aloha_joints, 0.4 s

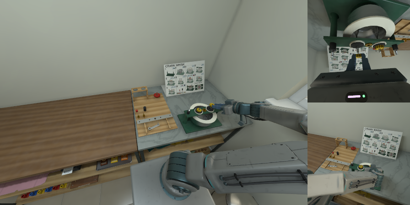R joints 120 38 60 115 30 41 74, 348 -383 189, 76 22 -62, -26 96 1, 17. Torso joints 534. Base. Head -14 46. Camera 2 130 696, 68 -17 -72, -25 -97 0
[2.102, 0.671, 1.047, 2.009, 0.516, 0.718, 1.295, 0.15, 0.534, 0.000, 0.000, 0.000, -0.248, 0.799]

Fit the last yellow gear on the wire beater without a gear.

[2.102, 0.679, 1.042, 2.022, 0.522, 0.685, 1.284, 0.11, 0.534, 0.000, 0.000, 0.000, -0.248, 0.798]
